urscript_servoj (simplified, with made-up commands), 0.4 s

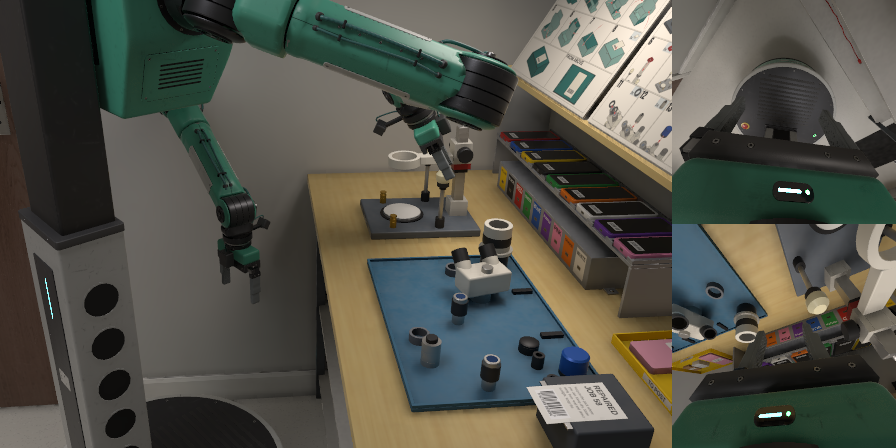R joints 62 52 -87 112 37 -85 -66, 579 -308 992, 40 -31 -86, 73 68 10, 54. L joints 38 18 -115 88 33 -60 99, 269 46 652, 0 0 -100, 0 -100 0, 110. Torso joints 812. Base. Camera -518 -1132 1494, 62 66 -43, 73 -68 2
right: servoj([1.0856, 0.9055, -1.5135, 1.9498, 0.6387, -1.4855, -1.1497])
right: rq_move(131)
left: servoj([0.6702, 0.3091, -2.0041, 1.5292, 0.5673, -1.0391, 1.7273])
left: rq_move(0)
set_torso([0.812])
set_base([0.000, 0.000, 0.0000])

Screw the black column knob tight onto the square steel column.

right: servoj([1.0124, 1.1982, -1.4932, 1.9931, 0.7968, -1.2508, -1.1324])
set_base([0.000, 0.000, 0.0002])
